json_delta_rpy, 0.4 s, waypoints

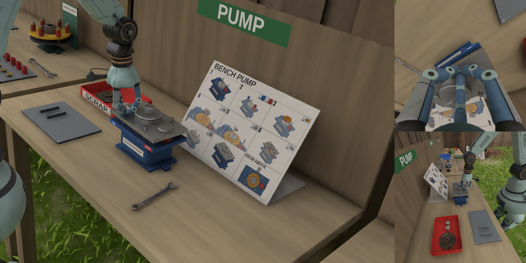R 400 -33 142, 7 -7 -100, 91 42 4, 7, tips 0 -12 146, 10 6 146, -10 6 147. Base. Camera -324 -1022 758, 64 60 -48, 73 -68 12

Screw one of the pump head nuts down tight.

{"arm": {"position": {"x": 0.0, "y": 0.4, "z": -2.9}, "rotation": {"roll": 4.6, "pitch": -1.3, "yaw": -52.3}, "grip": 0.00, "thumb": {"thumb_x": 0.0, "thumb_y": 5.0, "thumb_z": -2.0}, "index": {"index_x": -4.2, "index_y": -3.5, "index_z": -2.3}, "middle": {"middle_x": 4.8, "middle_y": -4.2, "middle_z": -2.7}}}
